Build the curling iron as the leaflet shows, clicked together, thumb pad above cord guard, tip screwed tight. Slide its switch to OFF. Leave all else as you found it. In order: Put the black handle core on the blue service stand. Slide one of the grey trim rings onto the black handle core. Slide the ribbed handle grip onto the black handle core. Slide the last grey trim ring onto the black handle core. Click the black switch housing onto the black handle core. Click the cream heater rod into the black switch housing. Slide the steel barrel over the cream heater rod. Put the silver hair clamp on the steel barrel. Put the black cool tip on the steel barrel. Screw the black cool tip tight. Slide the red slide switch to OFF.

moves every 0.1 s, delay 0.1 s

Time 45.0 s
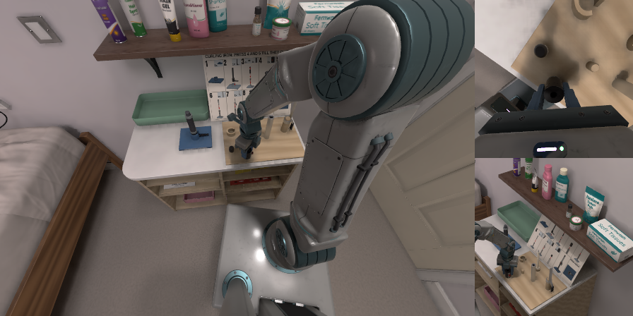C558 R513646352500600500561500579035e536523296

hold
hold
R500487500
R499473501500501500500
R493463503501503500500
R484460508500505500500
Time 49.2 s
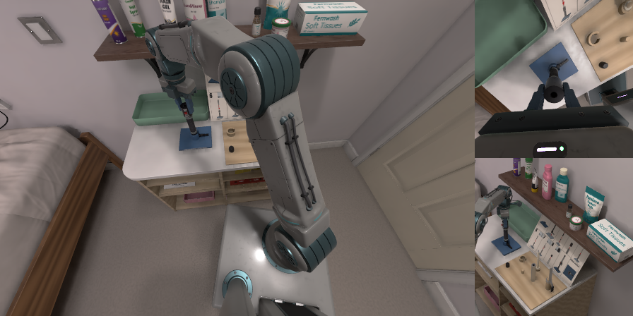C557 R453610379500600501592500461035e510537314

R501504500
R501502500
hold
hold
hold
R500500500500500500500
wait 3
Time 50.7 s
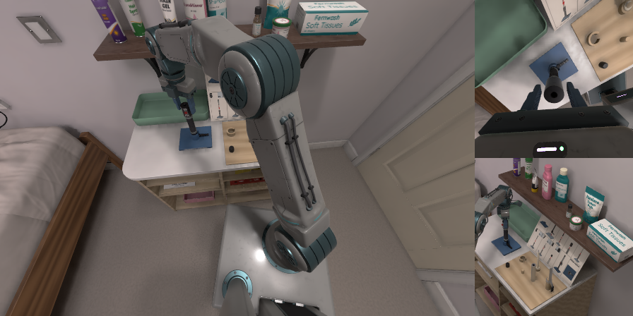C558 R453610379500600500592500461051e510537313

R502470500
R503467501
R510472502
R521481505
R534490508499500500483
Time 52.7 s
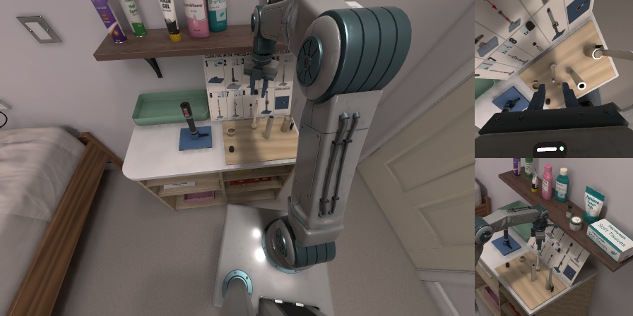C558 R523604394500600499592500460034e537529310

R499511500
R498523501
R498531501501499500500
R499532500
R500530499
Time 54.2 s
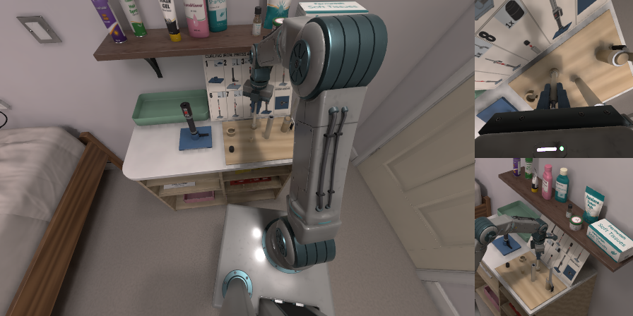C558 R523626395500600500592500460011e536532315

hold
hold
R500486500
R499472500
R493463498500500500500
R484462496
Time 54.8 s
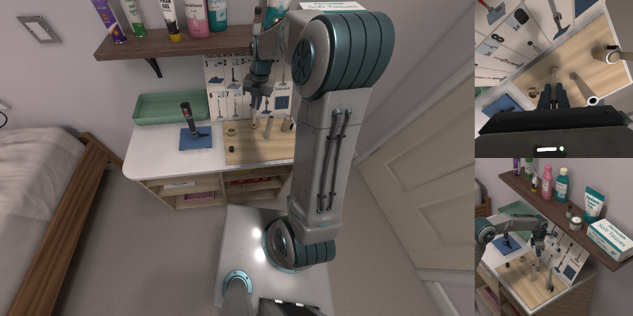C557 R522618395500600500592500460011e536531314

R470460493
R458460490
R450462488
R447465487
R446467487
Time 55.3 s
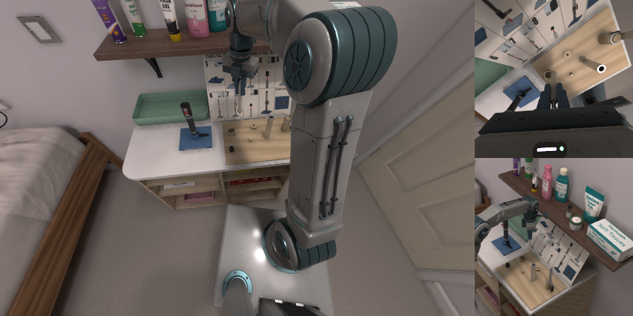C558 R502597390500600500592500460011e532528308

R445467487
R445467487500501500500
R446468487
R449470488
R453472489
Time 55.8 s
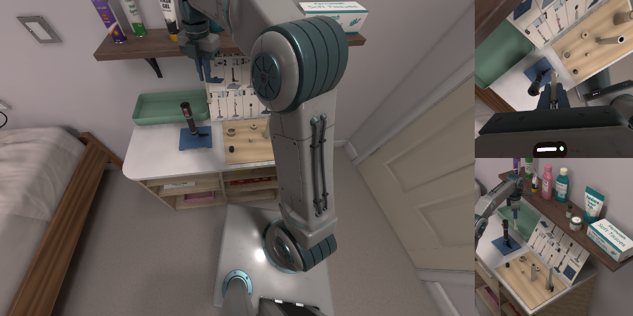C558 R473580383500600500592500460011e521531309

R459478490
R465486492
R475495494
R483502496
R492503498
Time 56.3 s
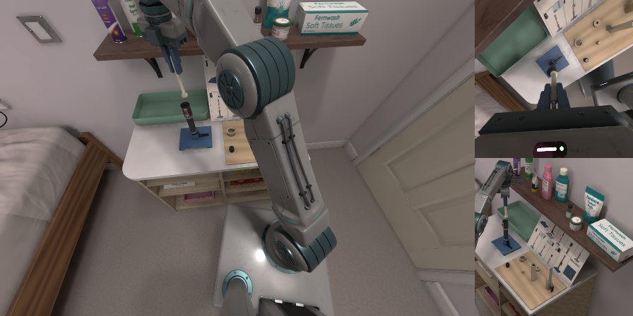C558 R455572379501600500592500460011e509538314

hold
hold
hold
R500507500
R500513499500500501500
R500513499
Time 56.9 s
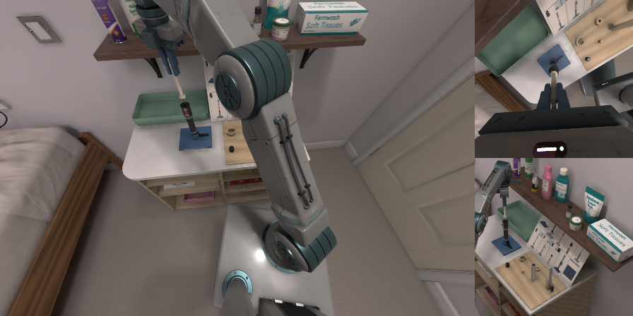C558 R453574378500600500592500460011e508539314

R501509500
R500507500
R500505500
R500503500
R500504500
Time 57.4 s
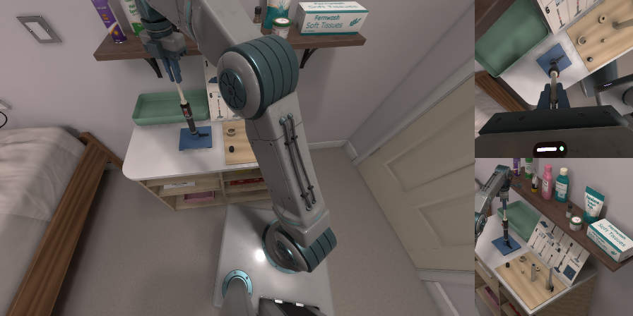C558 R453579378499600500592501460011e510537313

R501508500
R501511500
R500511500
R500514500
R499515501
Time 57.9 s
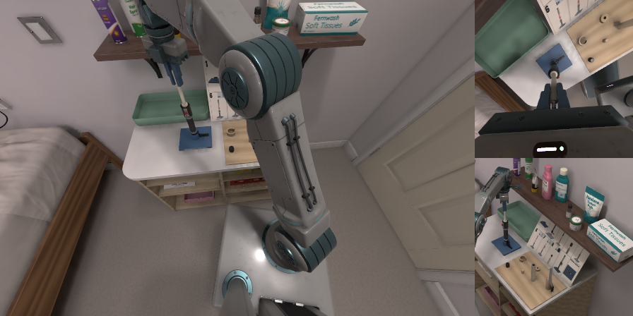C557 R453581378499600501592501460011e510536312

R499513501
R498510502
R499507501
R499504501
R499502501
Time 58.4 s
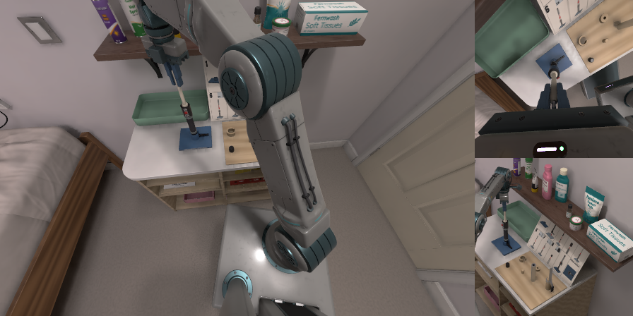C557 R453581378499600501592501460011e510536312

hold
R500501500
hold
hold
R500501500500500500517
hold
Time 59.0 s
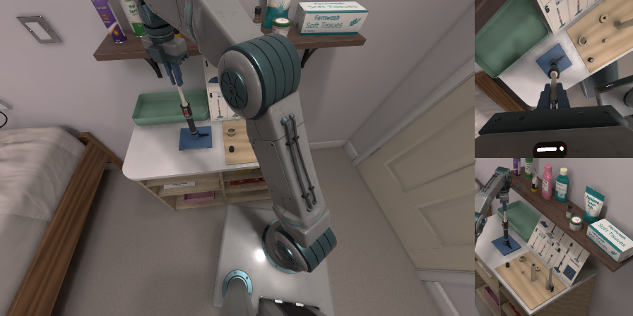C557 R453581378500600500592501460011e510537312

hold
R500500500
R500491500
R500474500
R500461500
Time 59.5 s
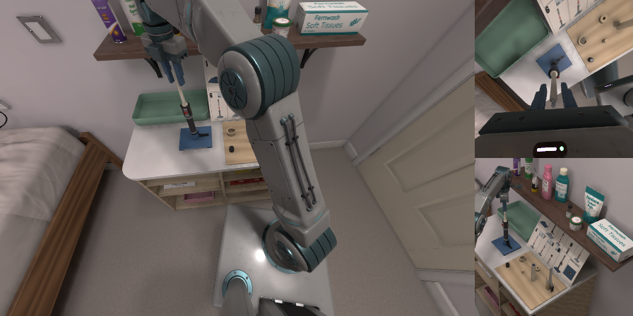C558 R453579378500600500592501460028e510537312

R500458500
R502464500
R506472500
R514483500
R524495500
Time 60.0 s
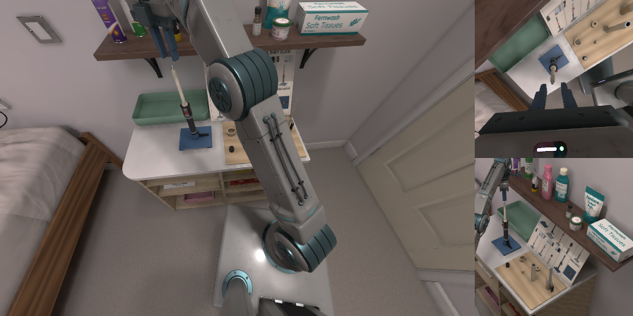C558 R455560378499600501592501460028e505543318

R536508500499500500515
R545520500
R551528500
R554531500
R554533500
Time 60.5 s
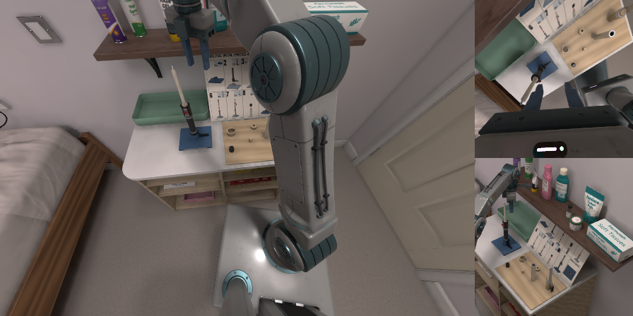C557 R477569378499600500592501460043e521530307

R553533500500500499500
R554533500
R554533500
R554533501
R553532500
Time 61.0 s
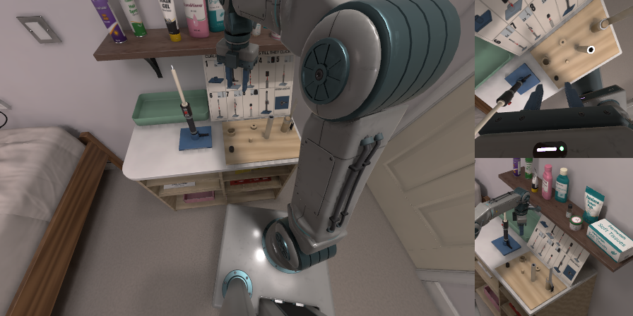C558 R505587378500600500592500460043e534523296

R552532500
R550532500
R543530501
R535528500
R525524500
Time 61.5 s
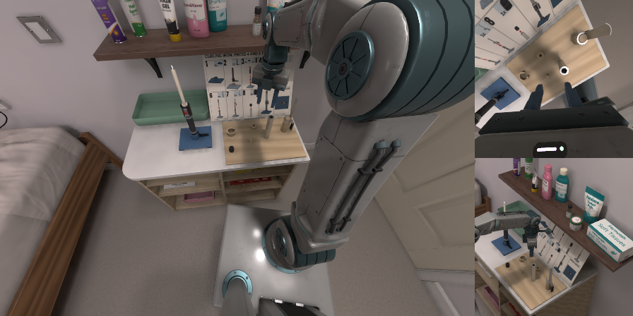C558 R531604378500600500592500460043e540522294

R517521500
R508514500
R503506500
hold
R500500500
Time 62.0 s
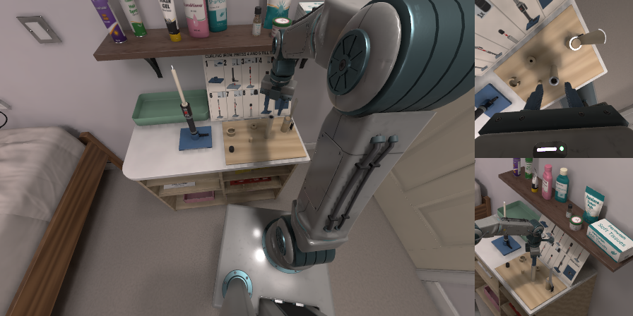C558 R537612378500600500592500460043e541523296

hold
R500506500
R500517501500499500500
R500526501
R500530501
R500530500
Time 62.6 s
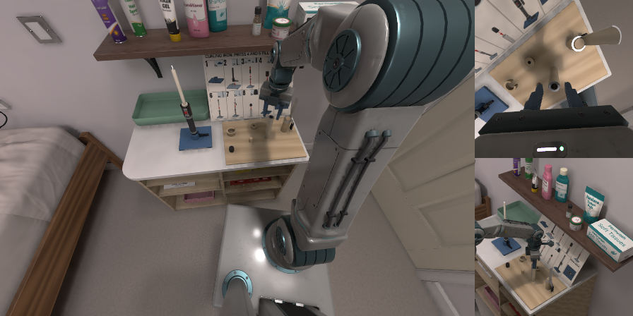C558 R537620379500600500592500460043e541524299

R500528500
R500523500
R500517500
R500511499
R500505499
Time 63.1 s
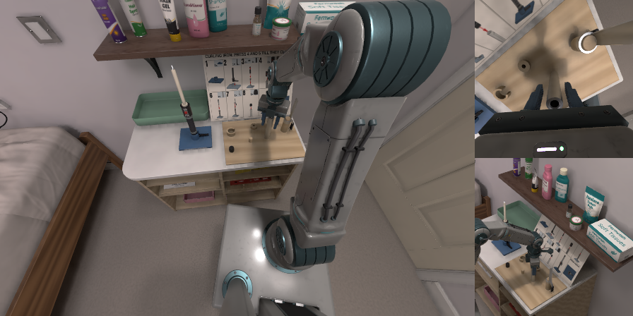C558 R537632379500600500592500460043e540526305

hold
hold
R500499500500500500460
R500499500500500500460
R500500501500500500468
hold
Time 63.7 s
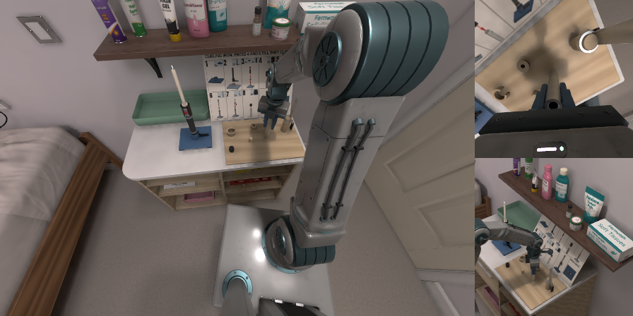C558 R537633379500600500592500460024e540526305

hold
hold
R501499500
R501495500e499495499
R500490500e499490499
R499485500e500484500
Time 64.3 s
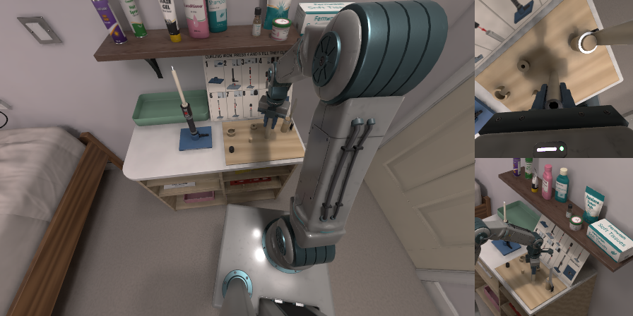C558 R537633379500600500592500460024e540527305

R500481500e500480500
R501476500e500478499
R500472500e500477496
R500475500e500478497
R500479499e500479499
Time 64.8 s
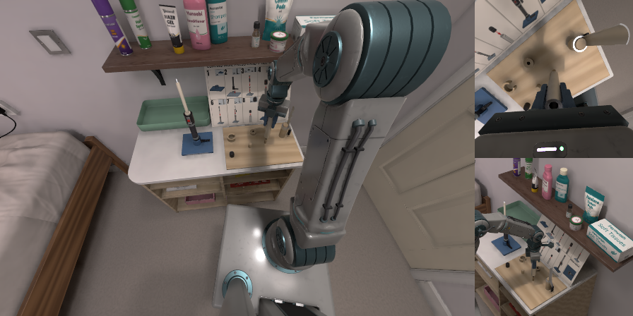C558 R537631379500600500592500460024e540527305

R500481499e500479500
R500479500e500479500
R500478500e500479499
R500479500e500479500
R500479500e500479500
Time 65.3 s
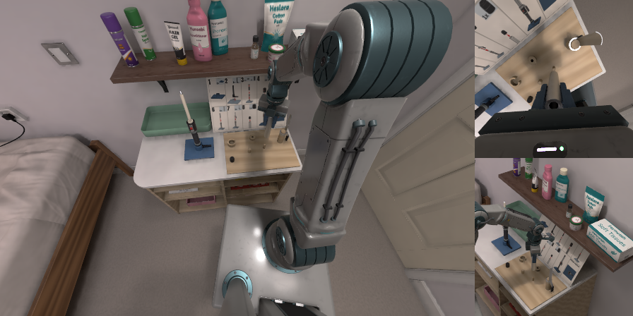C558 R537631379500600500592500460024e540527304

R500480500e500479500
R501479500e500479500
R501478500e500478499
R500479500e500479500
R500480500e500479500
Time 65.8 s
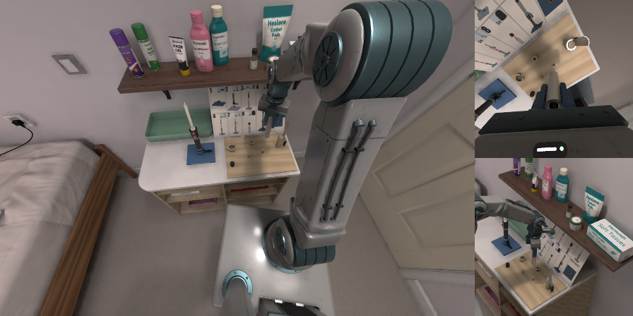C558 R537631379500600500592500460024e540527304

R500480500e500479500
R500478500e500479499
R500479500e500479499
R500479500e500479499
R500480500e500479500
